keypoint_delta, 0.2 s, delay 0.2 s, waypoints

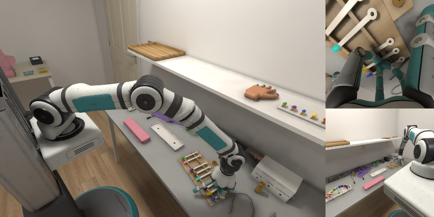R 297 725 390, 0 100 0, 46 0 -89, 6, tips 0 -11 134, 111 -36 131, 7 9 134, -7 9 134, -113 -37 129. Base. Camera 745, 2 57 82, 100 -4 0

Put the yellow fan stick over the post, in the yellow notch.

R500492499502499496497499507t500502499i499500501m499498498r501498498l504502504 B500500500
